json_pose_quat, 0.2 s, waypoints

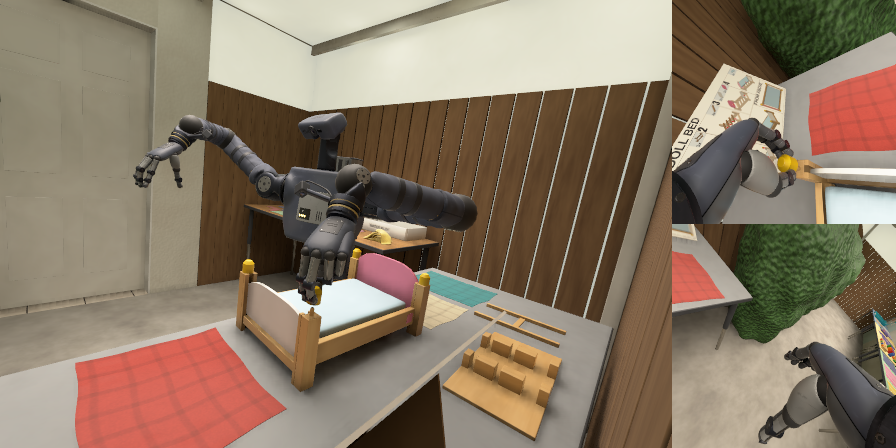R 443 -360 293, 0 0 -100, 100 0 0, 96, tips 15 -12 123, 21 106 124, 4 106 125, -13 107 122, -28 104 102. L 622 307 184, 0 0 -100, -99 -11 0, 17, tips 14 -30 124, 24 -60 125, 7 -63 126, -10 -43 56, -22 -42 51. Base. Camera 1069 540 390, -90 -41 -16, -44 89 13
{"right": {"position": [0.443, -0.360, 0.293], "rotation": [0.000, -0.707, -0.707, 0.000], "gripper": 0.096, "thumb": [0.015, -0.012, 0.123], "index": [0.021, 0.106, 0.124], "middle": [0.004, 0.106, 0.125], "ring": [-0.013, 0.107, 0.122], "little": [-0.028, 0.104, 0.102]}, "left": {"position": [0.622, 0.307, 0.184], "rotation": [0.000, 0.745, -0.667, 0.001], "gripper": 0.017, "thumb": [0.014, -0.030, 0.124], "index": [0.024, -0.060, 0.125], "middle": [0.007, -0.063, 0.126], "ring": [-0.010, -0.043, 0.056], "little": [-0.022, -0.042, 0.051]}, "base": [0.000, 0.000, 0.000]}

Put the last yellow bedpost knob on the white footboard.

{"left": {"position": [0.622, 0.307, 0.172], "rotation": [-0.001, 0.745, -0.667, -0.001], "gripper": 0.002, "thumb": [0.016, -0.044, 0.120], "index": [0.023, -0.054, 0.123], "middle": [0.006, -0.055, 0.122], "ring": [-0.010, -0.043, 0.055], "little": [-0.021, -0.042, 0.051]}}
